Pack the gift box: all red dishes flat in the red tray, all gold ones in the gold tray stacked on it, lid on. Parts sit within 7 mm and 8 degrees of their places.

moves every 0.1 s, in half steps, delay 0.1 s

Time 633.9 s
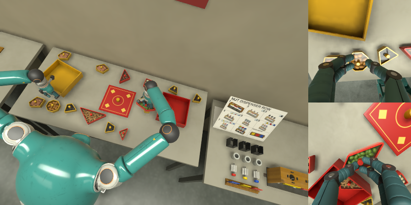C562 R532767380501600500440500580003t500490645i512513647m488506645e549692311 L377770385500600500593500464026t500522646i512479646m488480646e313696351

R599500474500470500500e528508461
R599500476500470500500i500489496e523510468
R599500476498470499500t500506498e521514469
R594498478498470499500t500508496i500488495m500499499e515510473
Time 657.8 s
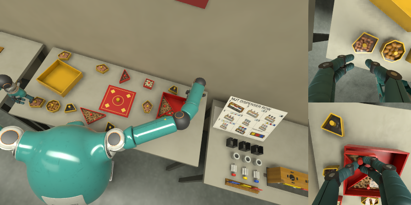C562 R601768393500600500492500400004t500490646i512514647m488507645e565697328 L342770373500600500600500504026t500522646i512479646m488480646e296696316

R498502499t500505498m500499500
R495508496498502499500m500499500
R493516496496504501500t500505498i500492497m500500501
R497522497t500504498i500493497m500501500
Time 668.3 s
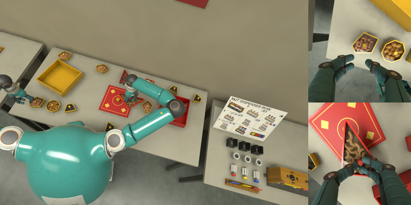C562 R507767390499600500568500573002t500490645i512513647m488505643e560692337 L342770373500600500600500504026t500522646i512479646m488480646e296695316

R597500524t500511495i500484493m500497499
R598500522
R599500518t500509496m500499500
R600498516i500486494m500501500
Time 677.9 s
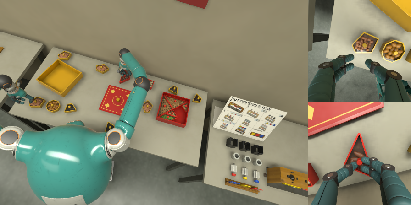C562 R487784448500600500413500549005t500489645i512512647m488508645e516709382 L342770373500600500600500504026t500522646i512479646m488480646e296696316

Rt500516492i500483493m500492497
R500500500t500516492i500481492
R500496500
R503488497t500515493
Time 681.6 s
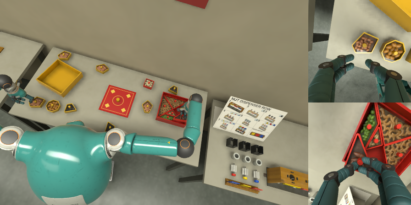C562 R593768366500600500472500596001t500490645i512513647m488504643e568700296 L342770373500600500600500504026t500522646i512479646m488480646e296695316

Rt500507497
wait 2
R501500498503506503500
R501502496506510506500
R501502496506510508500
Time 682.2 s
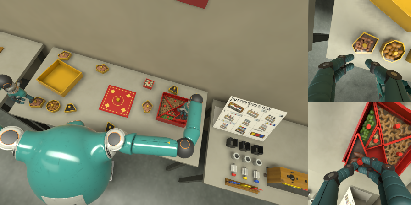C562 R593768366499600502475498597001t500490645i512513647m488504643e568700295 L342770373500600500600500504026t500522646i512479646m488480646e296695316

R499504496506510508500
R499512497505506504500
R501522498
R504524493
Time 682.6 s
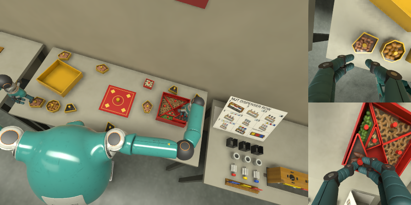C562 R593770365495600506480493598001t500490645i512513647m488504643e568701293 L342770373500600500600500504026t500522646i512479646m488480646e296695316

R505522491
R505522491
R501524496e501508503
R500526500
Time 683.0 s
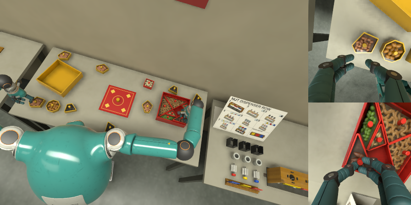C562 R594775364495600506480493598001t500490645i512513647m488504643e568701293 L342770373500600500600500504026t500522646i512479646m488480646e296695316

R500524500
R501522498
R500520500
R500514500
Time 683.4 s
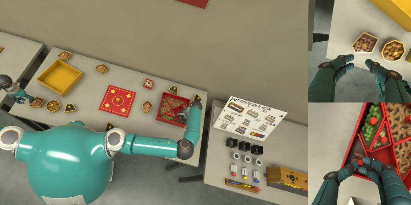C562 R594781364495600506480493598001t500490645i512513647m488504643e568702294 L342770373500600500600500504026t500522646i512479646m488480646e296696316

R500510500
R500508500
hold
hold
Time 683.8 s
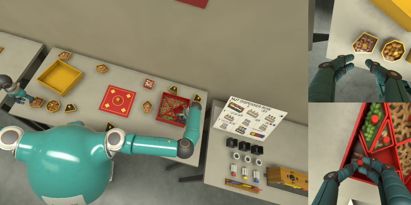C562 R594783364495600506480493598001t500490645i512513647m488504643e568702295 L342770373500600500600500504026t500522646i512479646m488480646e296696316

R501500498
hold
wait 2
R500502500t500503499i500492497
Rt500499500i500499500
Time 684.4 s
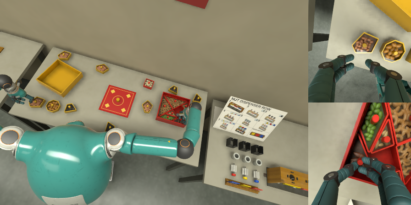C562 R594783364495600506480493598002t500490645i512513647m488504643e568702295 L342770373500600500600500504026t500522646i512479646m488480646e296696316

R500500500t500498500i500502500m500502500
R500498500t500497500i500503500m500503500
R500492500t500496500i500504499m500505500
R499484502t500492500i500507499m500510501
R496470505t500492500i500505499m500512502
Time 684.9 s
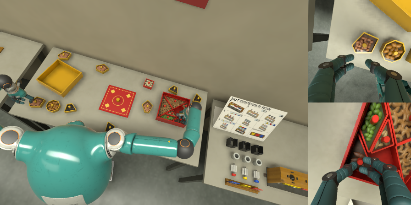C562 R594782364495600506480493598008t500486645i512516647m488506643e568702295 L342770373500600500600500504026t500522646i512479646m488480646e296696316

R490458511500502500500i500503500m500511503
R479464527498506499500
R465478543498508499500m500504501
R450490561498512499500m500502501
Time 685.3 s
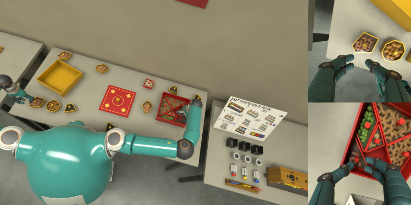C562 R592775366495600506482494598024t500479645i512521647m488518646e568701295 L342770372500600500600500504026t500522646i512479646m488480646e296696316

R440498573498514499500
R436500578498514499500
R434500579498516499500
R434500579498516499500
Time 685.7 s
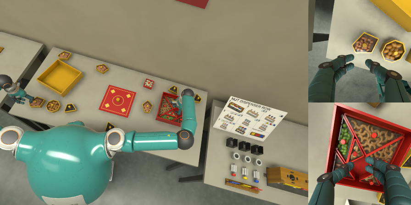C562 R578774383496600504493496600025t500478645i512521647m488521647e568698311 L342770373500600500600500504026t500522646i512479646m488480646e296696316

R434500579498514499500
R434500579498516499500e481490584
R434500579498516499500e473486588
R435498582499514497500e469492587
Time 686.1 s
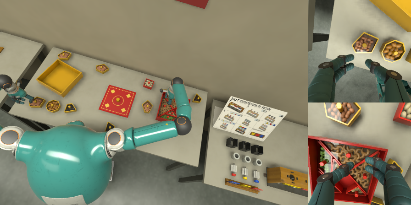C562 R563774401497600502505498600025t500478645i512521647m488521647e564696329 L342770373500600500600500504026t500522646i512479646m488480646e296696316

R436502580499514497500e463496585
R434502579499516497500
R433498581499516497500
R434502577499516497500
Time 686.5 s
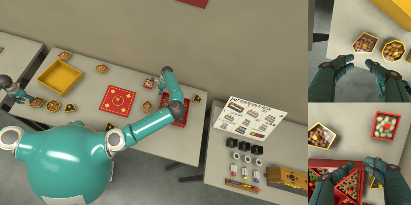C562 R549774418499600501516499599025t500478645i512521647m488521647e555696348 L342770373500600500600500504026t500522646i512479646m488480646e296696316

R440506573501514498500
R451516560500510500500
R461524546500508500500
R476522528
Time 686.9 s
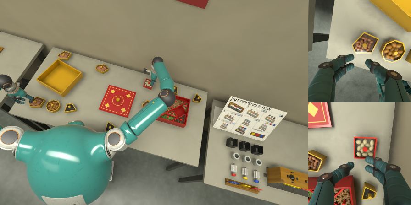C562 R538776431500600500524500597025t500478645i512521647m488521647e547698360 L342770373500600500600500504026t500522646i512479646m488480646e296696316

R491516514501502498500
hold
R500502500
hold
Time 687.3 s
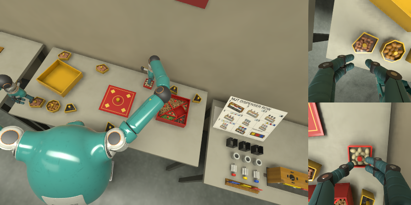C562 R535779435500600500527500596025t500478645i512521647m488521647e543701364 L342770373500600500600500504026t500522646i512479646m488480646e296696316

hold
hold
R500504500t500504500i500495500m500495500
R500510500
R500518500t500504501i500495500m500495500
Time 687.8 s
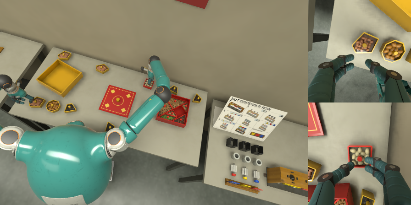C562 R535780435500600500527500596019t500481645i512518647m488517647e543701364 L342770373500600500600500504026t500522646i512479646m488480646e296696316

R500524500t500504501i500495500m500495500
R500522500t500505500i500495500m500495500e496506505
R500514500t500506500i500495500m500495500e497502503
R500506500t500504499i500497499m500497499e497500501
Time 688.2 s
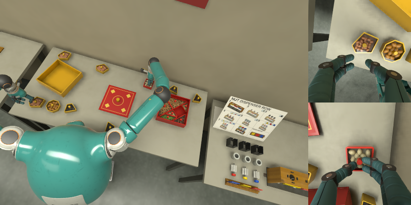C562 R535784435500600500527500596010t500486646i512513647m488513647e543702365 L342770373500600500600500504026t500522646i512479646m488480646e296696316

Rt500511495i500491496m500492496
Rt500517491i500486493m500488494
R500502500i500486494
Ri500484493m500493497
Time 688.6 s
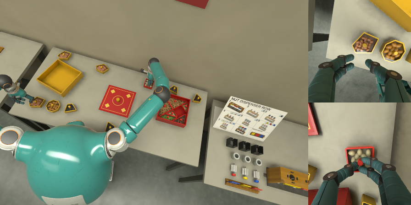C562 R535785435500600500527500596000t500490644i512513646m488501642e543702365 L342770373500600500600500504026t500522646i512479646m488480646e296695316

Rt500515493i500483493
R503496499499502502500i500482493m500497499
R506490494
R516474484500506500500
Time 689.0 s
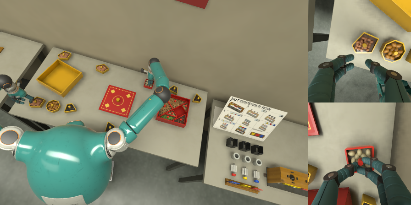C562 R535784435499600500528500596000t500491644i512513647m488500641e543702365 L342770373500600500600500504026t500522646i512479646m488480646e296695316

R528456473500510500500t500513494
R543442459500514500500t500511495m500498500
R553438448500518500500i500482493m500499500
R563448439500522500500t500510495i500484494
